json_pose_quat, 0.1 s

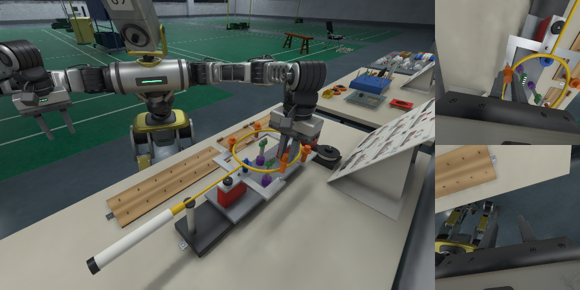R 329 -269 247, 0 0 -100, 43 -90 0, 42. L 574 334 229, 1 1 -100, -89 -46 -1, 17. Base. Camera 924 45 559, -78 22 -58, 26 97 1
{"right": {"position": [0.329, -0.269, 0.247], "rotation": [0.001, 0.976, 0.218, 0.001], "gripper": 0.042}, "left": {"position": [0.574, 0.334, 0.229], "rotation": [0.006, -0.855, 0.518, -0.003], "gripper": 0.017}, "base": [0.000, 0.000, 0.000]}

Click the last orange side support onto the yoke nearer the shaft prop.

{"left": {"position": [0.574, 0.334, 0.224], "gripper": 0.000}}
